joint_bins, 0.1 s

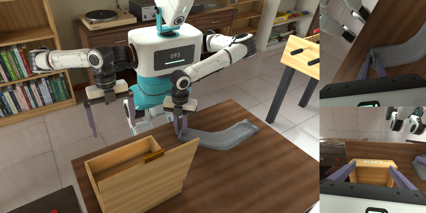R joints 146 75 -121 118 -73 97 -139, 383 -355 152, 17 0 -98, 0 100 0, 128. L joints 110 -3 -104 92 -73 78 -131, 373 -74 15, 5 6 -100, 67 74 8, 21. Torso joints 221. Base. Camera 996 -451 718, -72 32 -62, 40 92 0

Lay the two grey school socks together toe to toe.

128 128 128 128 128 128 128 255 128 130 127 129 127 128 127 0 128 128 128 128
